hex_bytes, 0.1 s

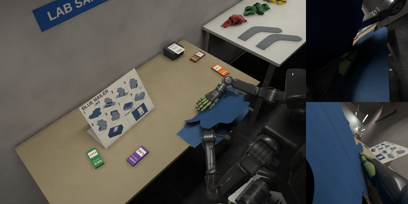R 278 1363 1088, -28 91 -29, -74 -40 -54, 26, tips 51 107 71, 27 144 97, 5 153 102, -17 145 97, -40 123 85. L 281 1384 956, 12 93 36, -17 37 -91, 30, tips 56 -104 75, 27 -144 96, 4 -153 102, -18 -145 97, -40 -124 84. Base. Camera 2186, -5 76 65, 100 7 0

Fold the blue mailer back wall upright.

7FA8097F680080080079C800800800800800800800800800800800800800800800800800800800800800D89800800800800800800800800800800800800800800800800800800
